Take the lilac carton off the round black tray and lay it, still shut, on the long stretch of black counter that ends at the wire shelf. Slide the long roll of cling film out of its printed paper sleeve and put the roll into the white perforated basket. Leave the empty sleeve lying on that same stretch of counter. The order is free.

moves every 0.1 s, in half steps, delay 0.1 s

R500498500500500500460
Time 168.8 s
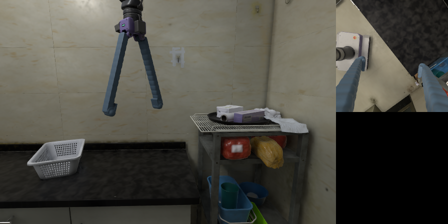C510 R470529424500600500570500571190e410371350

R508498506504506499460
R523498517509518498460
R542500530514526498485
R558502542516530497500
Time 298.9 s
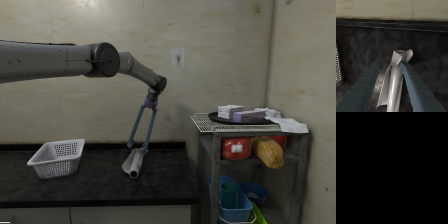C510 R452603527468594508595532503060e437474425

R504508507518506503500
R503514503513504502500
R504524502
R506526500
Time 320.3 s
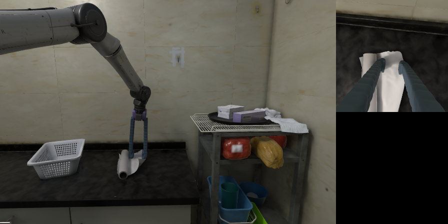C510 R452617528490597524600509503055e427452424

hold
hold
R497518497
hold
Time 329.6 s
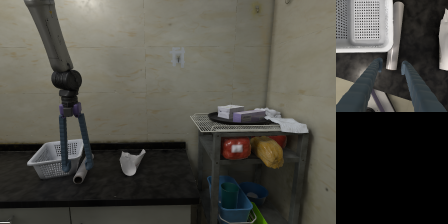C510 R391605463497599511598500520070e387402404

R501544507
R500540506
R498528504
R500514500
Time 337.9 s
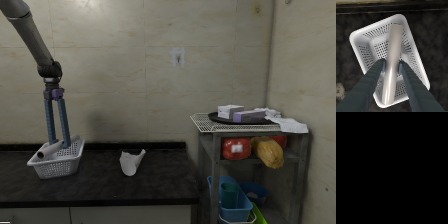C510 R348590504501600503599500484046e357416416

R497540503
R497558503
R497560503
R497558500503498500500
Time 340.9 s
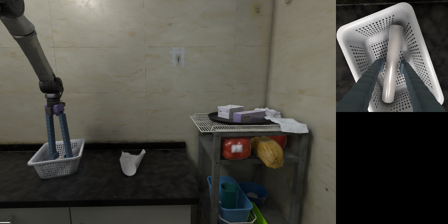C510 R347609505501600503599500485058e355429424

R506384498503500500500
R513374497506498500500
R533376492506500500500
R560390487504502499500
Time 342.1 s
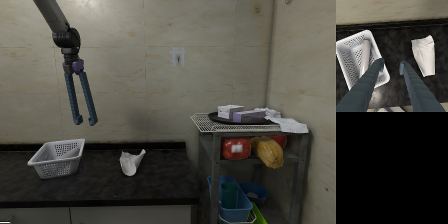C510 R393553496503597524598502481058e379386387

R614442478513506494500
R616444478515508493500
R619448481515508493500
R620454483513508491500
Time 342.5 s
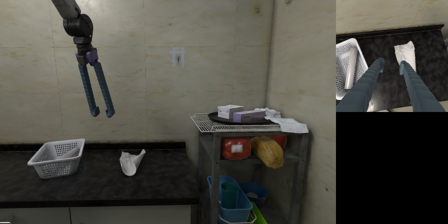C510 R418541492507593535597501476058e388377373

R624460487515512490500
R626468489515514490500
R627472490515514490500
R631482495516516488500
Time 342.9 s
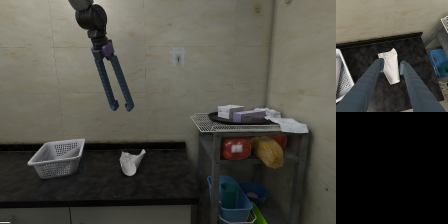C510 R445533489515588545595500469058e396374363

R632488496515516487500
R631492498515516487500
R633498501515516487500
R635502499515516484500
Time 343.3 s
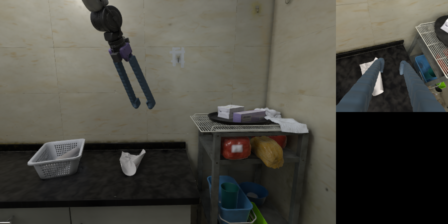C510 R473531489526581553591498459058e404375361

R633504498515518484500
R628504498517516486500
R629504496515514487500
R632502499517516486500
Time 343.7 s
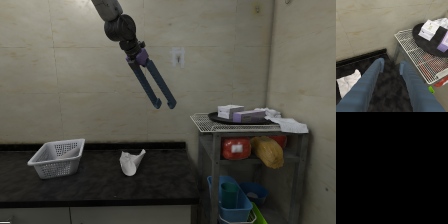C510 R501531490539572557585494448058e413379365

R633502501518518487500
R633502501518520487500
R632502502518520487500
R630500503518522484500
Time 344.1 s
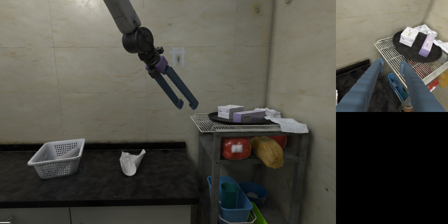C510 R533531490553561559577495436058e429389370

R629502505517522486500
R630502503517522486500
R629502505517522486500
R622500506517522486500
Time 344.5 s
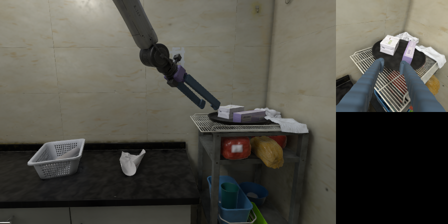C510 R558532490565550557567497426058e438398375

R610500505515520487500
R592500505512518489500
R571500505511516491500
R549500505508514491500
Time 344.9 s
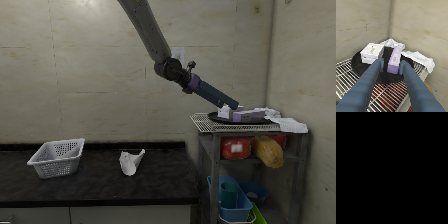C510 R581532490576540551556499417058e448410382

R531500505505510493500
hold
R501496502
R498498501502500499500
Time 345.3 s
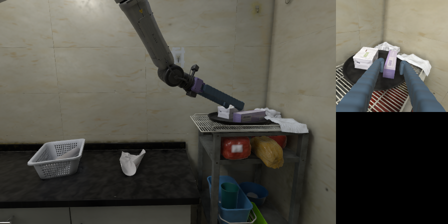C510 R587532491580537548552500414058e450416385

hold
hold
hold
R511512509500502500522
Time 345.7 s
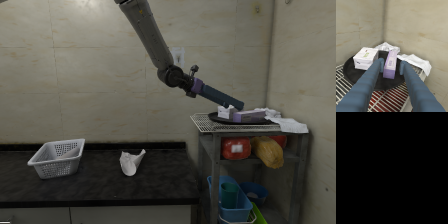C510 R587532491580536548552500414058e450416386

R523524517500504500500
R535538528500506500500
R540542531500506500500
R542542530502506499500
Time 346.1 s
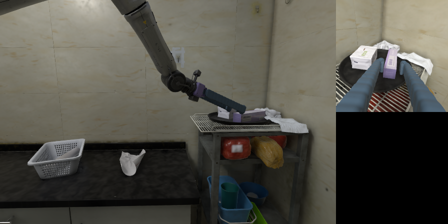C510 R593540496581537545548500412058e454426392

R538538525502506499500
R530532519
R526528515
R522524510
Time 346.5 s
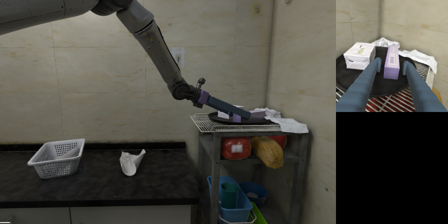C510 R600547501583536543546500411080e457436396

R517516507
hold
hold
hold
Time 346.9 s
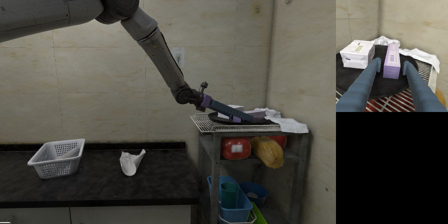C510 R603550502583536543546500411080e459441397

R500498500
hold
hold
R500496500500500500469
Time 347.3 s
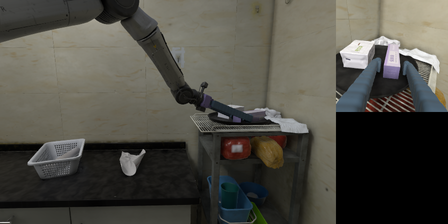C510 R603550502583536543546501411080e459441397

hold
hold
hold
hold
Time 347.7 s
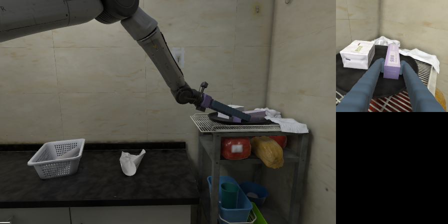C510 R603550502583536543546501411051e459441397

hold
R500498500500500500496
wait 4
R496474498
R493450495
R489432494
R489430494
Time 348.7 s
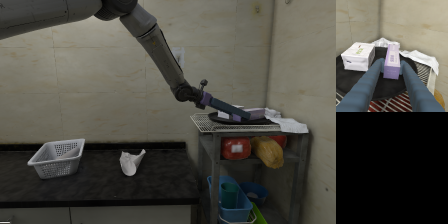C510 R602546502583536543546500411051e458438396

R492444497
R495458497
R499480498500500497500
hold
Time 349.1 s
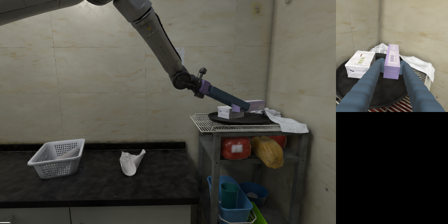C510 R600534501583537543546501411051e455429393

R500496500
hold
hold
hold
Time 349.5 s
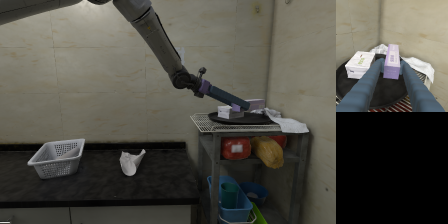C510 R600533501583536543546500411051e455429393

R500498500
R497514505
R493534514
R492548518
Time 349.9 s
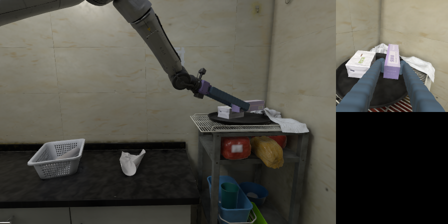C510 R600536501583536543546500411051e455430393

R490550516
R494544511
R497538505
R496524501500498500500
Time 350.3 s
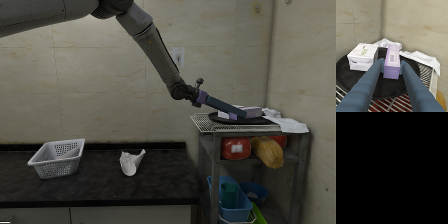C510 R598547504583536543546500411051e456437398

R490512498500494500500
R489504496500492500500
R489500496500492500500
R490496498500492500500
